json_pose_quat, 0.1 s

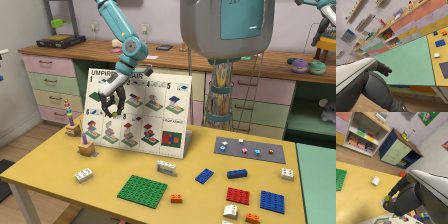R 293 -585 182, 0 0 -100, 21 -98 0, 5, tips 16 33 124, 16 62 125, 7 44 63. L 400 171 349, 0 0 -100, -100 0 0, 96, tips 15 12 123, 21 -106 124, 4 -106 125. Base. Camera 1033 -637 580, -83 27 -49, 32 95 -2
{"right": {"position": [0.293, -0.585, 0.182], "rotation": [0.001, 0.994, 0.106, 0.001], "gripper": 0.005, "thumb": [0.016, 0.033, 0.124], "index": [0.016, 0.062, 0.125], "middle": [0.007, 0.044, 0.063]}, "left": {"position": [0.400, 0.171, 0.349], "rotation": [0.000, 0.707, -0.707, 0.000], "gripper": 0.096, "thumb": [0.015, 0.012, 0.123], "index": [0.021, -0.106, 0.124], "middle": [0.004, -0.106, 0.125]}, "base": [0.000, 0.000, 0.000]}

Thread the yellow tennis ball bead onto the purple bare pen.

{"right": {"position": [0.268, -0.636, 0.187], "rotation": [-0.001, 0.997, 0.076, -0.003], "gripper": 0.000, "thumb": [0.016, 0.041, 0.121], "index": [0.017, 0.054, 0.122], "middle": [0.006, 0.045, 0.063]}}
